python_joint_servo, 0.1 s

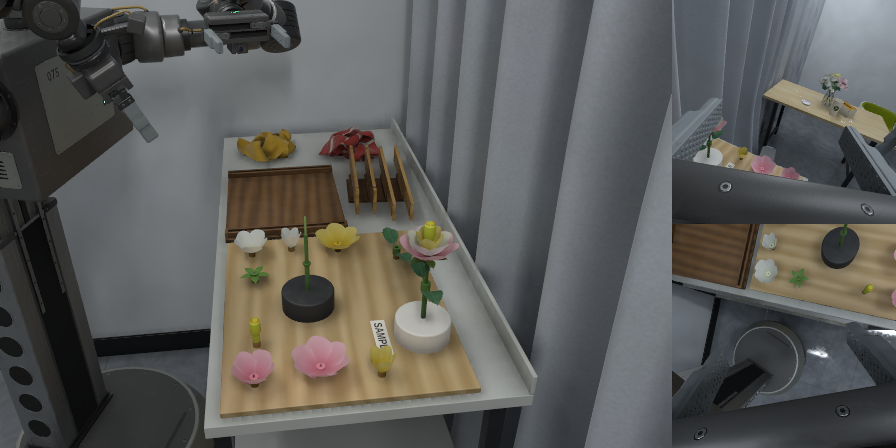R joints 134 48 -79 143 -68 33 -20, 347 -175 399, 24 37 -90, 70 -70 -10, 110. L joints 86 33 -49 137 -55 -35 -54, 488 10 476, 58 -81 -7, -81 -59 4, 110. Torso joints 758. Camera 861 -1045 766, -18 84 -51, 98 21 -1
right.servo_j([2.346, 0.838, -1.372, 2.499, -1.189, 0.584, -0.343])
right.gripper.move(0.110)
left.servo_j([1.493, 0.572, -0.858, 2.388, -0.965, -0.616, -0.949])
left.gripper.move(0.110)
torso.move(0.758)

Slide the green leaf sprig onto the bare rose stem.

right.servo_j([2.346, 0.838, -1.373, 2.499, -1.189, 0.584, -0.343])
left.servo_j([1.492, 0.572, -0.858, 2.388, -0.964, -0.616, -0.951])
